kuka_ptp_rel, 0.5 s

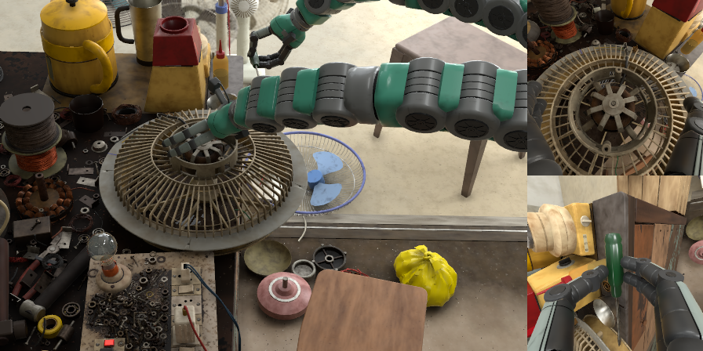R joints 13 26 0 6 24 14 135, 996 -343 72, 64 14 -75, -70 -28 -65, 16, tips 0 -17 145, 12 15 146, -12 17 147. L joints -30 19 21 10 13 12 42, 947 95 182, 67 -32 -67, -43 -90 0, 126, tips 0 93 134, 12 -92 135, -12 -92 135. Camera 435 1196 1163, 24 -70 -67, -94 -35 3

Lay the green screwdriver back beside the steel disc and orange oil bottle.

R: PTP_REL {A1 -1.89, A2 2.40, A3 0.73, A4 -3.34, A5 -2.86, A6 1.83, A7 3.95}
R: GRIP(0.7)
L: PTP_REL {A1 -0.01, A2 0.04, A3 0.01, A4 -0.02, A5 0.08, A6 0.00, A7 -0.04}
L: GRIP(125.6)
